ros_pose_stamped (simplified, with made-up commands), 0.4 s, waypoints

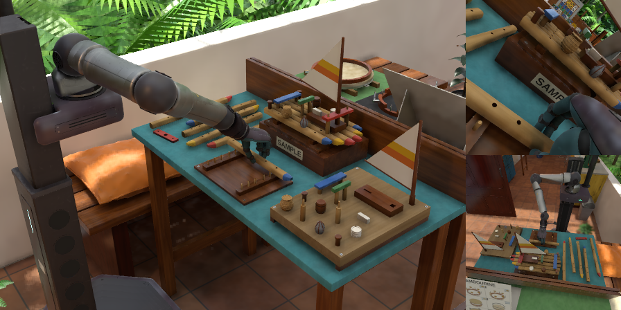R 515 -219 42, 13 -3 -99, 99 0 13, 21, tips 15 29 125, 24 65 125, 6 65 125, -10 42 56, -22 42 51. Base. Camera -476 -1471 986, 50 70 -50, 80 -59 -3
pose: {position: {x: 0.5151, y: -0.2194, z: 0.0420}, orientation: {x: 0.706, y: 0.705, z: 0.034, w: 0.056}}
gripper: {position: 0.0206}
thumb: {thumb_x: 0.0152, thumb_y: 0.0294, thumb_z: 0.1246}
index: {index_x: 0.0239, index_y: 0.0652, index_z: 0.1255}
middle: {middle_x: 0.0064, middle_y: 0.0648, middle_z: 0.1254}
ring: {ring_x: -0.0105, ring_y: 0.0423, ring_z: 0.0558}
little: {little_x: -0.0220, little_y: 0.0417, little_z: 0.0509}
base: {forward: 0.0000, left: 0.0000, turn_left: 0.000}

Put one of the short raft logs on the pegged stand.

pose: {position: {x: 0.5150, y: -0.2197, z: 0.0422}, orientation: {x: 0.707, y: 0.705, z: 0.033, w: 0.055}}
gripper: {position: 0.0307}
thumb: {thumb_x: 0.0151, thumb_y: 0.0245, thumb_z: 0.1239}
index: {index_x: 0.0237, index_y: 0.0696, index_z: 0.1252}
middle: {middle_x: 0.0064, middle_y: 0.0704, middle_z: 0.1245}
ring: {ring_x: -0.0107, ring_y: 0.0426, ring_z: 0.0556}
little: {little_x: -0.0215, little_y: 0.0417, little_z: 0.0508}
base: {forward: 0.0000, left: -0.0002, turn_left: 0.000}
